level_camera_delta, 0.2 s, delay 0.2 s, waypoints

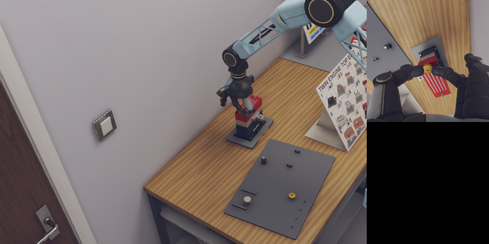R 60 1267 1511, 0 100 0, -47 0 88, 16, tips 0 -21 157, 30 96 176, 0 18 160, -30 95 176. Camera 1424, -9 65 76, 99 14 0

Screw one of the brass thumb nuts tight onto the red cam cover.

R501500500500539500486t500514492i500500500m500476485r500501500
